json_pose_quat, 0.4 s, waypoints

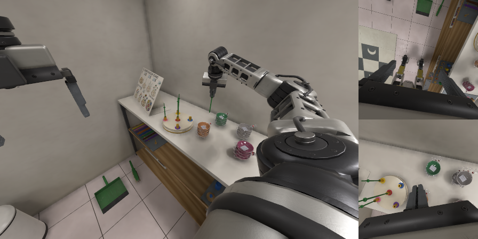R 410 -628 241, 16 -34 -93, -90 -44 0, 2. L 403 -14 373, 0 0 -100, 0 -100 0, 110. Base. Head -45 35. Camera 102 -62 504, 58 -58 -57, -71 -71 0
{"right": {"position": [0.410, -0.628, 0.241], "rotation": [0.102, 0.833, -0.519, 0.159], "gripper": 0.002}, "left": {"position": [0.403, -0.014, 0.373], "rotation": [0.000, 1.000, 0.001, 0.000], "gripper": 0.110}, "base": [0.000, 0.000, 0.000], "head": [-0.785, 0.609]}

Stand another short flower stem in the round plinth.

{"right": {"position": [0.423, -0.622, 0.256], "rotation": [0.100, 0.842, -0.505, 0.161], "gripper": 0.000}, "left": {"position": [0.404, -0.014, 0.373]}, "base": [0.001, 0.000, 0.000]}
